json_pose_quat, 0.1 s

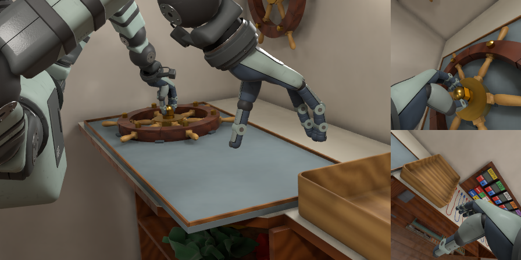R 441 -411 241, 0 1 -100, 100 7 0, 81, tips 13 -10 103, 18 89 104, 3 90 105, -11 90 102. L 378 515 66, -1 0 -100, -52 -85 1, 24, tips 11 -20 104, 21 -56 105, 6 -56 105, -8 -35 48. Base. Camera 267 -1052 438, 11 96 -27, 99 -14 -7
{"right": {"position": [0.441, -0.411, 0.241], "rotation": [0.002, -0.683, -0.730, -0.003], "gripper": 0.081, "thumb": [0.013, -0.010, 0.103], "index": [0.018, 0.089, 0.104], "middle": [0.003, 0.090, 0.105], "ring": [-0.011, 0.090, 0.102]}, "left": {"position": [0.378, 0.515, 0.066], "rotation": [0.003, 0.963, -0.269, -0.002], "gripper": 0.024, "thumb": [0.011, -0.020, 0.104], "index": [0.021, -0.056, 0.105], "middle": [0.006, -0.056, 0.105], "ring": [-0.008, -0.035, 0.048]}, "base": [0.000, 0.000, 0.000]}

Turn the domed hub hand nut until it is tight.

{"left": {"position": [0.380, 0.515, 0.065], "rotation": [0.002, 0.871, -0.491, -0.003], "gripper": 0.009, "thumb": [0.017, -0.058, 0.085], "index": [0.017, -0.037, 0.097], "middle": [0.004, -0.037, 0.096]}, "base": [0.000, 0.000, -0.001]}
